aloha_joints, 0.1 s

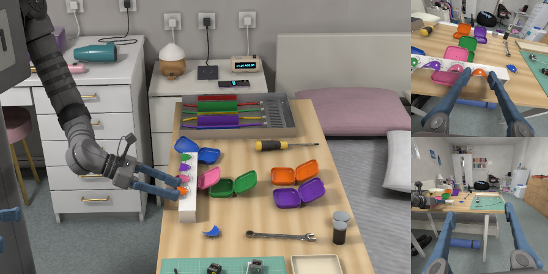R joints -31 25 34 120 120 -49 116, 439 -402 947, 90 42 -7, 43 -89 17, 124. L joints 23 -4 -51 85 -17 -97 -79, 622 19 831, 85 33 -41, 37 -93 0, 43. Camera 1228 -1167 1695, -35 81 -47, 92 38 -3
[0.407, -0.065, -0.884, 1.485, -0.303, -1.694, -1.370, 0.35, -0.533, 0.432, 0.598, 2.092, 2.087, -0.850, 2.017, 1.00]

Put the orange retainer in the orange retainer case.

[0.434, -0.052, -0.832, 1.548, -0.232, -1.719, -1.455, 0.32, -0.532, 0.432, 0.598, 2.092, 2.087, -0.850, 2.017, 1.00]
